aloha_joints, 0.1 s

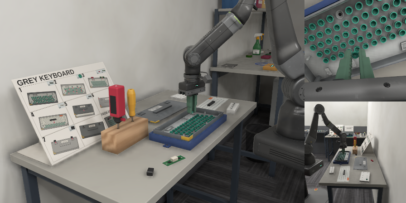R joints -45 30 103 0 47 47, 390 240 76, 0 0 -100, 2 100 0, 12. Torso joints 424. Base. Camera -374 1085 448, 74 -61 -28, -64 -77 -2
[-0.791, 0.524, 1.794, -0.005, 0.824, 0.816, 0.11, 0.424, 0.000, 0.000, 0.000]

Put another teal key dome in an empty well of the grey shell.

[-0.925, 0.520, 1.821, -0.006, 0.799, 0.876, 0.09, 0.424, 0.000, 0.000, 0.000]
